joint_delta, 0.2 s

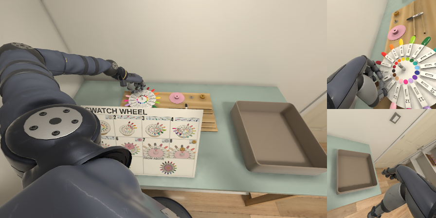R joints 103 52 -70 122 78 -98 67, 475 -183 417, 0 0 -100, 100 0 0, 96, tips 15 -12 123, 21 106 124, 4 106 125, -13 107 122, -28 104 102. L joints 70 88 -105 82 130 -24 -52, 449 565 55, 1 0 -100, -96 27 -1, 0, tips 17 -35 106, 19 -55 108, 7 -43 70, -9 -40 63, -21 -39 57. Torso joints 720. Base. Head 43 51. Camera 106 51 646, 46 42 -78, 68 -74 0

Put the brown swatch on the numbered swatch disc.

L498502500501503501497500t500498499i500502499m500500500r500500500l501500501 B500500500 E500500
